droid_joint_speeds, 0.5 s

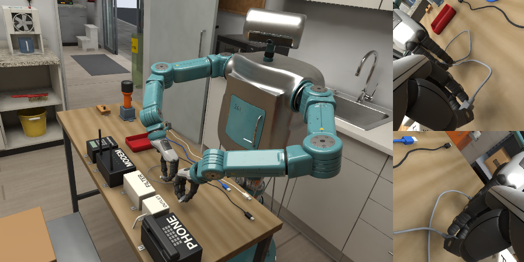R joints 89 19 -100 78 113 -43 -54, 505 21 898, 9 6 -99, -13 99 5, 6, tips 16 37 123, 21 57 125, 4 58 125. L joints 89 44 -100 90 113 -45 -59, 508 142 897, 11 -2 -99, -2 100 -3, 8, tips 16 -34 123, 21 -60 125, 3 -55 125. Torso joints 308. Base. Camera 943 724 1520, -55 -70 -46, -82 57 10

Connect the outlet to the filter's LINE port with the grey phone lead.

[-0.03, -0.04, 0.04, -0.12, 0.04, -0.06, -0.09, 1.00, 0.001, 0.006, -0.002, 0.000, 0.000, 0.000, 0.000, 0.000, 0.000, -0.10, -0.18, 0.17, -0.42, 0.25, -0.38, -0.54, 1.00, 0.000, 0.000, 0.000, 0.000, 0.000, 0.000, 0.000, 0.000, 0.000, 0.000, 0.000, 0.000, 0.000]
